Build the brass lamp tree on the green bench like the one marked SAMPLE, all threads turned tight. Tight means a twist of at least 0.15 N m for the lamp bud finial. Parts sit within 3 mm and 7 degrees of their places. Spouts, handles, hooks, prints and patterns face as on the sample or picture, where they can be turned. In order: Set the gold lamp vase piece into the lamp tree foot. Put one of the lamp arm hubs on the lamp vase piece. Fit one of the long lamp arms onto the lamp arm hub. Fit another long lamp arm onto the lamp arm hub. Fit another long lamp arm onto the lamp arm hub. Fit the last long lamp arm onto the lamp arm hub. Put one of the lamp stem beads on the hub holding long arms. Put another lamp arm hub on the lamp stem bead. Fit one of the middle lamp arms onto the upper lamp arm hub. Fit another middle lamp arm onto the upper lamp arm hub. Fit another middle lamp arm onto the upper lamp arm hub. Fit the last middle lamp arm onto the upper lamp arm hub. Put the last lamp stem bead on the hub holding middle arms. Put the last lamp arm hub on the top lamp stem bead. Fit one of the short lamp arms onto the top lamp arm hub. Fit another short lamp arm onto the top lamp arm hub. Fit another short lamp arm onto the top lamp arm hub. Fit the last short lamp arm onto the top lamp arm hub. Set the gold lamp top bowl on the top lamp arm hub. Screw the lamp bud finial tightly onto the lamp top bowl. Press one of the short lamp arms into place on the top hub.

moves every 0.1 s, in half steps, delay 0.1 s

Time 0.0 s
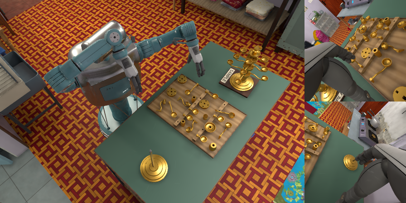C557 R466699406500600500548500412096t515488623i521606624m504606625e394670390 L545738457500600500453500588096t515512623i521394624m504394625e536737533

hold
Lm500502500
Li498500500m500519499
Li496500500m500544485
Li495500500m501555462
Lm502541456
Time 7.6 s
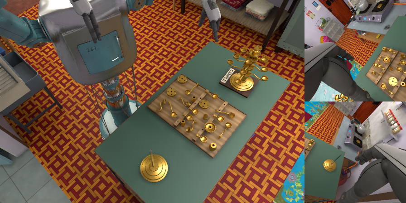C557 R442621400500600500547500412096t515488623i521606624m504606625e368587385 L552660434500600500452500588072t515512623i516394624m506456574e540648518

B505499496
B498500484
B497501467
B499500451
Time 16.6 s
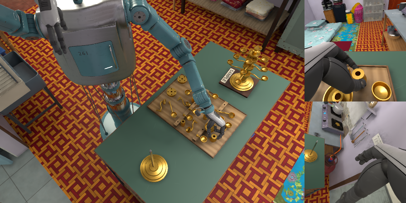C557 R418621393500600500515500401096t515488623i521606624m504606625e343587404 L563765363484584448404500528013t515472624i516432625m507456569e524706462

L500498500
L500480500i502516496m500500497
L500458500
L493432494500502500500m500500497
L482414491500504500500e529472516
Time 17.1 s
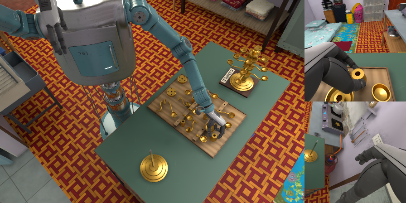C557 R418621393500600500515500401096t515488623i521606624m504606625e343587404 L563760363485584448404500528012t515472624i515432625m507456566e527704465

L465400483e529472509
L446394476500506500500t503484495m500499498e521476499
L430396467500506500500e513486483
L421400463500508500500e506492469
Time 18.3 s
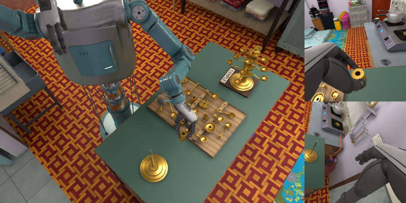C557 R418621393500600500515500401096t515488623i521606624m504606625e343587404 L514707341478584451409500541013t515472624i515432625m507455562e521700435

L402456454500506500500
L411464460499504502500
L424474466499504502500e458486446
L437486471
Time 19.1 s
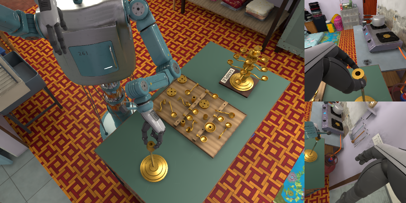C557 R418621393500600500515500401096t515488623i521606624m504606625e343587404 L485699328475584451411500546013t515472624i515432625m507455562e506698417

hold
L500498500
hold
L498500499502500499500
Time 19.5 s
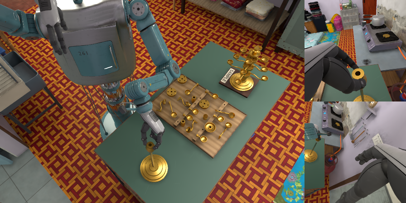C557 R418621393500600500515500401096t515488623i521606624m504606625e343587404 L485699328475584451411500546013t515472624i515432625m507455562e506698417

L496506499503500497500
L496512499502500494500
L498520501
L499526502
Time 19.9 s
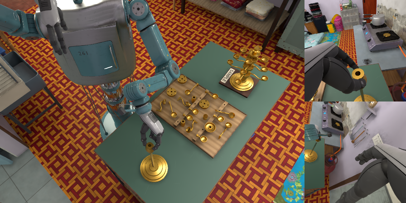C557 R418621393500600500515500401096t515488623i521606624m504606625e343587404 L485701328478585452411502546013t515472624i515432625m507455562e505698418

L502532501
L500538500
L500546500
L500558500
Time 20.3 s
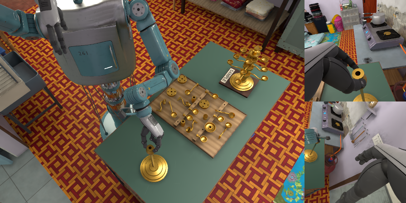C557 R418621393500600500515500401096t515488623i521606624m504606625e343587404 L485709328478585452411502546013t516472624i515432625m507455562e505701421

L499570502e502518525
L499582502e501520527
L502594501e495522528
L500602500e489524526
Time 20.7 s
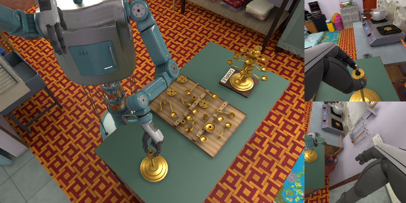C557 R418621393500600500515500401096t515488623i521606624m504606625e343587404 L485725328478585452411502546013t516472624i515432625m507455562e504706426

L500606500e486522523
L500600500e483518518
L499590502e482516514
L499570502e485510509
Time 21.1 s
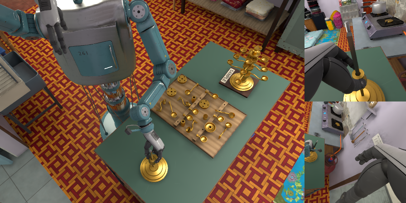C557 R418621393500600500515500401096t515488623i521606624m504606625e343587404 L485746328478585452411502546013t516472624i515433625m507455562e501710430

L500552500
L500532500t501484496i502517495
L499524502t500491498i501506498
L501526502
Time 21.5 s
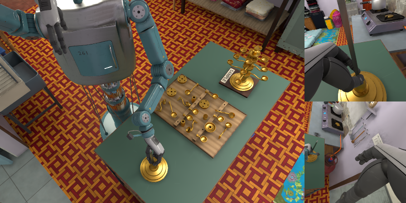C557 R418621393500600500515500401096t515488623i521606624m504606625e343587404 L484755328477585452411503546000t517462621i517443622m507455562e499711431

L501528502i501506498
L503524503t499492498i501507498
L503524503t498492498
hold
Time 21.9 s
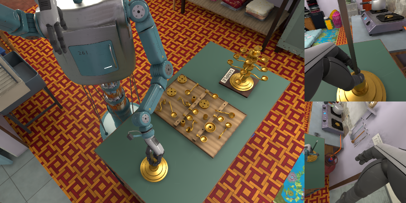C557 R417621394500600500515500401096t515488623i521606624m504606625e343587404 L484756328477584451411503546000t519461622i517443623m507455562e499711431

hold
hold
hold
hold
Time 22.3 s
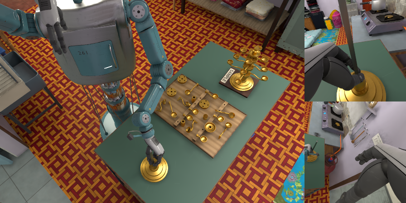C557 R417621394500600500515500401096t515488623i521606624m504606625e343587404 L484756327477584451411503546000t519460622i517443623m507455562e499711431

hold
Lt497491497i500508497
hold
hold
hold
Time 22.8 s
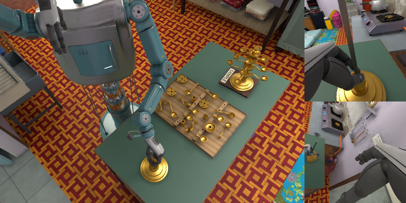C557 R417621393500600500515500401096t515488623i521606624m504606625e343587404 L484756327477584451411503546000t519460622i517443623m507455562e499711431

hold
hold
hold
hold
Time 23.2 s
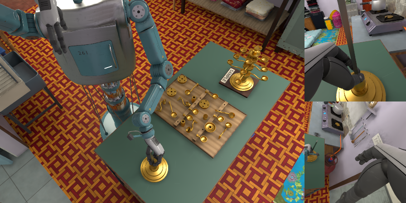C557 R418621393500600500515500401096t515488623i521606624m504606625e343587404 L484756327477584451411503546000t519460622i516443622m507455562e499711431

hold
hold
hold
hold
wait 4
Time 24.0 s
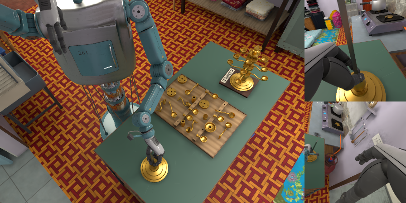C557 R418621393500600500515500401096t515488623i521606624m504606625e343587404 L484756327477584451411503546000t519460622i516443622m507455562e499711431

hold
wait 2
L501520504t499496499i501504499
L500516506t499500500i500501500
L502512509t500501500i500499500
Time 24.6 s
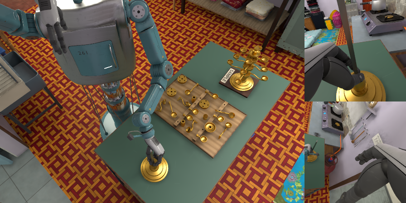C557 R418621393500600500515500401096t515488623i521606624m504606625e343587404 L485756327478584451411503546000t519460622i517443622m507455562e499711431

L505508514504500501500t499502500i499498500
L509504523t499502500i499497500
L514494533t499502500i499497500
L518472548t498514501i499488502m500501504
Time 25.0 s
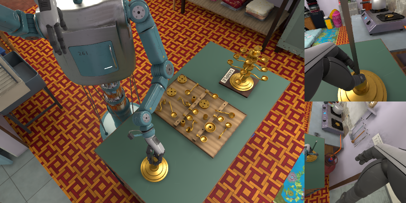C557 R418621393500600500515500401096t515488623i521606624m504606625e343587404 L486756330477585452411502546000t519463622i516440623m507455562e501712434

L521450555t497521502i499480503
L518456544t497519502i499484502m500501509
L510472525i500492501m500501507e527494517
L505484512t499505500m500500506
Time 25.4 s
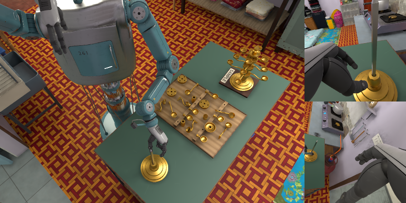C557 R418621393500600500515500401096t515488623i521606624m504606625e343587404 L489748340477585452411502546027t516482624i515422625m507457569e508711441

L502490507m500500503
hold
hold
hold
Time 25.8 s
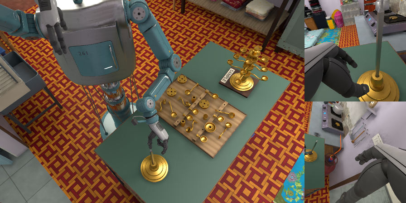C557 R418621393500600500515500401096t515488623i521606624m504606625e343587404 L490746341477585452411502546031t516485624i515421626m507457574e510711442

L511492513500496500500t499503500i500498500
L522486526500492500500t499508500i500492500
L538488545500486500500t500513500i500487500m500500501
L549492558500482500500t500512500i500488500
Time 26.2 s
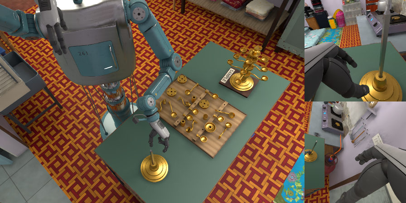C557 R418621393500600500515500401096t515488623i521606624m504606625e343587404 L493744344479585451409502542038t515490624i515416626m507457574e512711446

L560498571500474500500t500508500
L568504580500468500500e527494563
L574508588500460500500e525494564
L576510590500456500500e516494564
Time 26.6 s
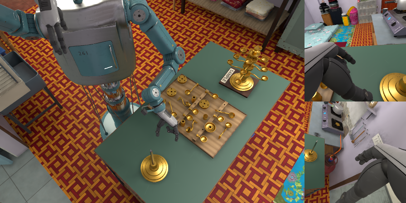C557 R418621393500600500515500401096t515488623i521606624m504606625e343587404 L507744360489585448403502523053t515500624i515407626m507457574e518710459

L575512592499454502500e509496562
L576514590499452502500e503496559
L576518590500450500500e499498553
L576518590500448500500e496496548
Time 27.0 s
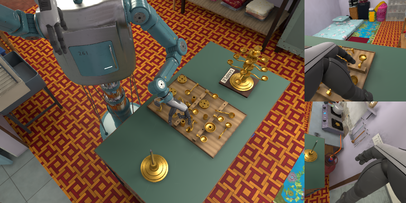C557 R418621393500600500515500401096t515488623i521606624m504606625e343587404 L523747379506584446401500490053t515500624i515407626m507457574e519709472

L576522590500450500500e496496547
L574524588501452498500e495496544
L573528585501454498500e494496540
L571530583500458500500e492494537
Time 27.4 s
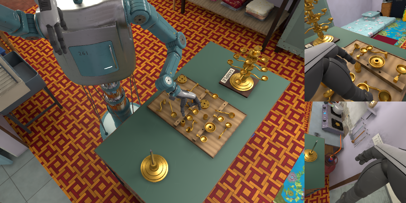C557 R418621393500600500515500401096t515488623i521606624m504606625e343587404 L540751398524584451410500456053t515500624i515407626m507457574e519708482

L565532575500464500500e493494533
L555532566500472500500e495494528
L544534553500478500500e495496519
L536534543500484500500
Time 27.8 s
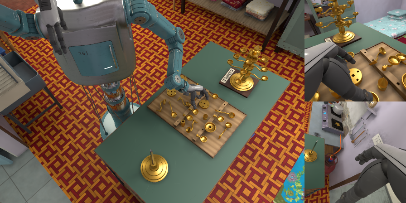C557 R418621393500600500515500401096t515488623i521606624m504606625e343587404 L554758413535584458423500436053t515500624i515407626m507457574e517707488

L524532527501488498500
L513528514501492498500
L505518505
hold
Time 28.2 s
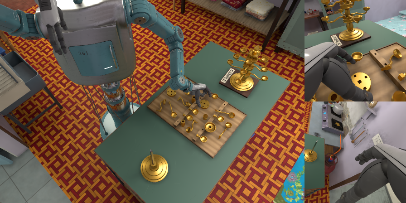C557 R418621393500600500515500401096t515488623i521606624m504606625e343587404 L558764418538584461429500430053t515500624i515407626m507457574e516707489

hold
hold
L498520499t500494500i500504500
L499538498501500502500
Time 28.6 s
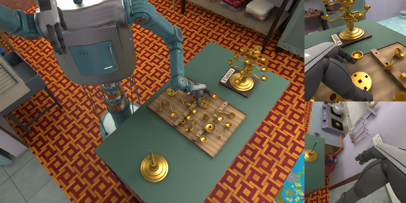C557 R418621393500600500515500401096t515488623i521606624m504606625e343587404 L558766418538584461429500430052t515499624i515408626m507457574e515708488

L500540500
L500530500t500495500i500504500
L498516499t500495500
Lt500495500i500504500
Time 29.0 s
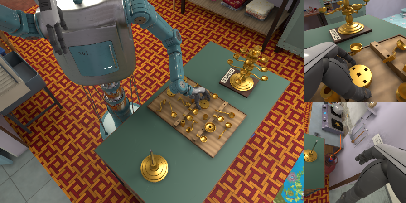C557 R418621393500600500515500401096t515488623i521606624m504606625e343587404 L558772418538584462429500430042t515492624i515413626m507457574e513710486

Lt500496500i500504500
Lt500496500i500504500
Lt500496500i500504500
Li500504500
Lt500499500i500502500
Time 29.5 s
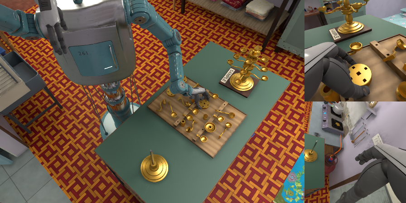C557 R418621393500600500515500401096t515488623i521606624m504606625e343587404 L558772418538584462429500430034t515487624i515419625m507457573e513710486

Lt501491499i501510499m500500498
Lt501483498i501517498m500500497
Lt502481497i502519497m500500497
Lt502479497i502521497m500500497
Lm500500497
Lt501479497m500500497
L500490500m500500497
L500472500500502500500e514488510
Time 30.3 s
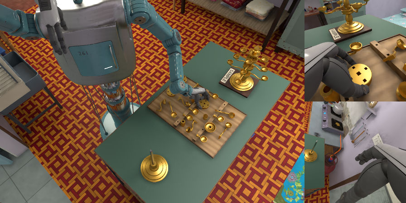C557 R418621393500600500515500401096t515488623i521606624m504606625e343587404 L558772418537584462429500430033t515486624i515419625m507457568e513710487

L499450496500508500500m500500497e523478516
L492430490498514499500e526474521
L481418478500520500500m500500497e528472518
L470412463500526500500e531472508
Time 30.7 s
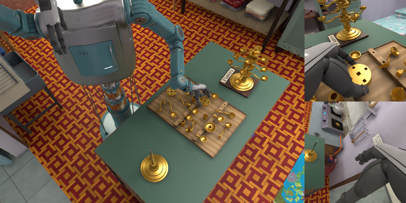C557 R418621393500600500515500401096t515488623i521606624m504606625e343587404 L556759416534584458423500437033t514486624i515419625m507457565e519705490

L462412449500534500500e533474498
L454416438500540500500t503479497m500499499e534476488
L447422433500544500500e535478478
L444426428498546499500e533480469
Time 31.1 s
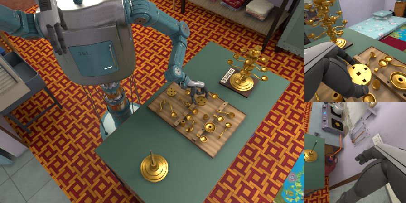C557 R418621393500600500515500401096t515488623i521606624m504606625e343587404 L546741403521584451408500460033t515486624i515419625m507456563e526700488

L442432423498548499500e532482463
L440436420500552500500e530482456
L441442418500552500500e529482454
L439446418500554500500e526484449
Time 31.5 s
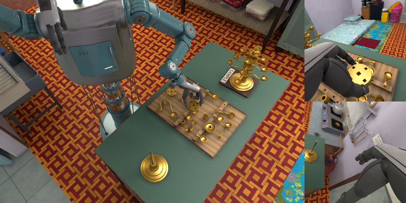C557 R418621393500600500515500401096t515488623i521606624m504606625e343587404 L533728387502584446400500495033t515486625i515419625m507456563e532696479

L437448415498554501500e521486443
L437450415498554501500e516490440
L436454413499552502500e509494434
L436456411500552500500e503494426
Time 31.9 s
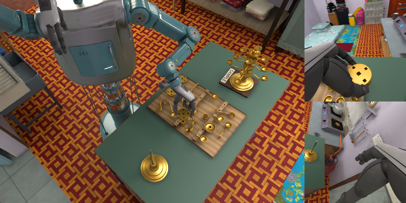C557 R418621393500600500515500401096t515488623i521606624m504606625e343587404 L519718369482584450406500534033t515486625i515419625m507456563e535694466

L435458409498550499500e496498420
L433460408498550501500e489500416
L431462408499546502500e482500411
L431464408499542502500
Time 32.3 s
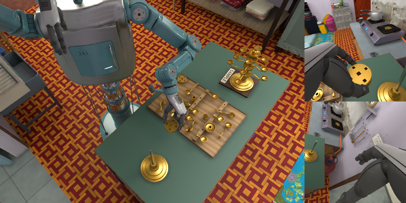C557 R418621393500600500515500401096t515488623i521606624m504606625e343587404 L504710350466585459423500564033t515486625i515419625m507456563e533694448

L436470413499536502500
L440476420498530501500
L448484431498524501500
L455488441499518502500
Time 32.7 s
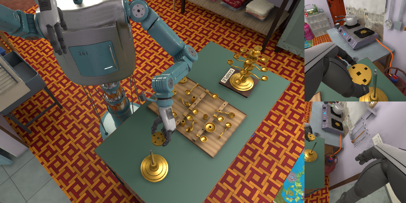C557 R418621393500600500515500401096t515488623i521606624m504606625e343587404 L491705334457584468440500580033t515486625i515419625m507456563e526693431

L466498456499512502500
L478510474
L490514489500502500500
hold
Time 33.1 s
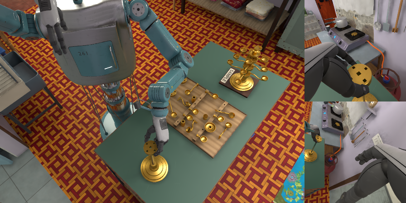C557 R418621393500600500515500401096t515488623i521606624m504606625e343587404 L486707328455584471445499583033t515486625i515419625m507456563e521693426

L500500500
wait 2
L500500500
L498504501502500501500
L498506501
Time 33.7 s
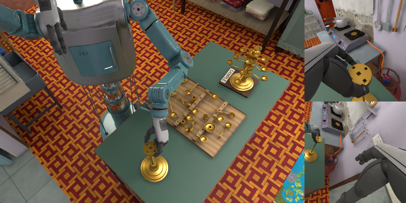C557 R418621393500600500515500401096t515488623i521606624m504606625e343587404 L486707328455584471445499583033t515486625i515419625m507456563e521693426

L500508500502500501500
L500510500
L499512502
L499510502
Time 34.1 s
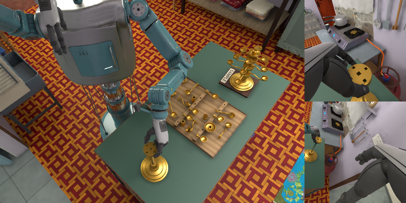C557 R418621393500600500515500401096t515488623i521606624m504606625e343587404 L485710328455585472445498583033t515486625i515419625m507456563e521694426

L500510500t503479497i501521497m500499499
L500510500
L500510500
L502510501
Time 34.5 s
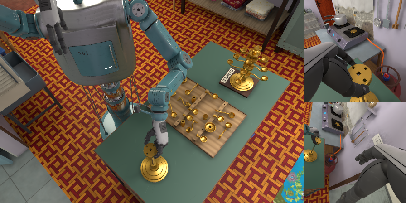C557 R418621393500600500515500401096t515488623i521606624m504606625e343587404 L485712328455585472445498583033t516486625i514419625m507455562e520695427

L502510501
L500508500
L500504500
hold
